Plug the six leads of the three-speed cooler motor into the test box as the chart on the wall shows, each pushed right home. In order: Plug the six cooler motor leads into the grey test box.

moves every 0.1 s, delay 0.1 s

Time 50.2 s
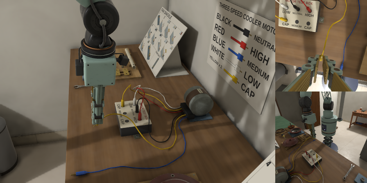C532 R466625406490599509523511403011e431436369

R518495523506499481500
R519498524506499481500
R519503525505499481500
R519507526504499480500
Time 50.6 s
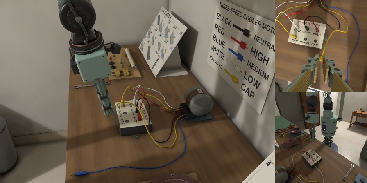C532 R474623417518597518529512405011e424432372

R519511526503498480500
R516516524503498480500
R512521520501498481500
R508522515500497483500
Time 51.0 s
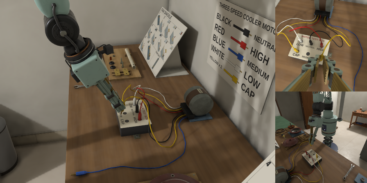C532 R482628427542588522534508406011e424438384

R505520510500498486500
R501517505500498490500
R499512502499499494500
R500508501499499497500
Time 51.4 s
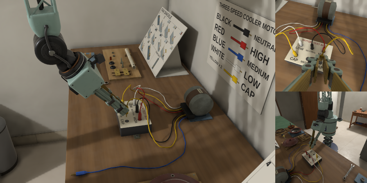C532 R483635431556580524538501407011e427450399

hold
hold
hold
hold
R499504500500500499500
